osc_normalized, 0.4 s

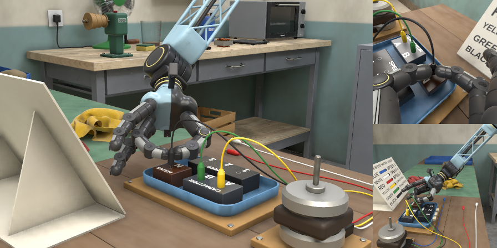R 857 -82 67, 34 83 -44, 93 -36 3, 4, tips 0 -17 158, 30 94 176, 0 10 162, -30 94 176. Base. Camera 1174 658 333, -41 -88 -25, -91 42 1

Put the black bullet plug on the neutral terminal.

[-0.008, -0.004, -0.026, 0.000, 0.000, 0.000, 1.00, 0.000, 0.037, -0.024, 0.000, 0.000, 0.000, 0.000, -0.056, -0.044, 0.000, 0.000, 0.000, 0.000, 0.000, 0.000]
